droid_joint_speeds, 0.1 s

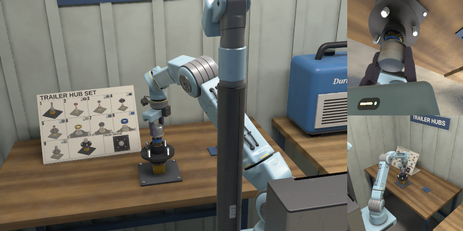R joints -36 41 -20 75 -8 79 128, 604 251 190, 0 -1 -100, 71 -71 1, 44. Torso joints 501. Base. Camera -688 386 791, 91 -13 -39, -16 -99 -4

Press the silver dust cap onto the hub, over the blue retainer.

[0.00, 0.00, 0.00, 0.00, 0.00, 0.00, 0.00, 0.52, 0.000, 0.000, 0.000, 0.00]
